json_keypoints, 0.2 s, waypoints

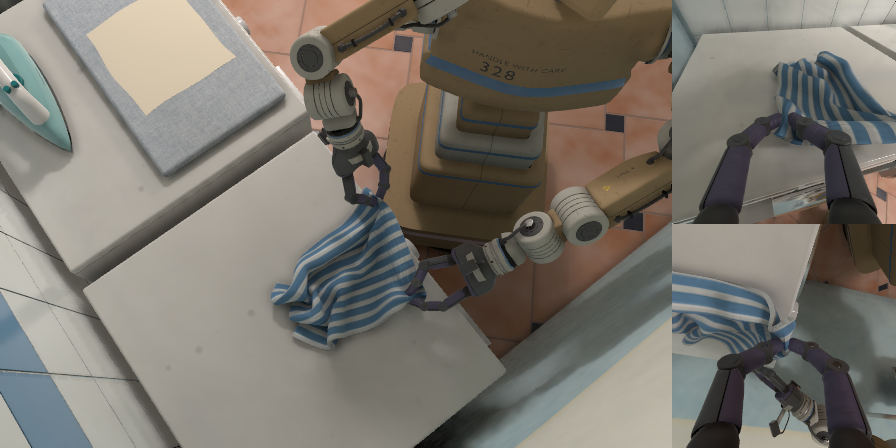R 413 -272 928, 39 39 -84, -79 61 -8, 2, tips 0 -8 144, 0 11 145. L 580 -175 908, 45 -77 -46, -84 -54 6, 1, tips 0 11 146, 0 -7 147. Camera 770 -275 1993, -27 -5 -96, -14 99 -2
{"right": {"points": [366.6, -318.6, 1028.2, 421.5, -278.5, 928.8, 404.1, -265.1, 927.0], "thumb": [0.0, -7.9, 144.2], "index": [0.0, 10.7, 144.9]}, "left": {"points": [525.2, -82.9, 962.7, 570.8, -180.4, 908.6, 588.5, -169.1, 907.3], "thumb": [0.0, 11.1, 146.0], "index": [0.0, -6.5, 147.5]}}

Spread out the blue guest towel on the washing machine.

{"right": {"points": [418.9, -327.4, 1090.7, 490.7, -292.4, 1000.6, 475.1, -281.3, 994.7], "thumb": [0.0, 5.0, 138.2], "index": [0.0, -9.4, 135.9]}, "left": {"points": [542.9, -59.2, 1027.0, 596.6, -157.5, 982.8, 613.1, -146.2, 982.1], "thumb": [0.0, -2.9, 140.0], "index": [0.0, 14.5, 136.4]}}
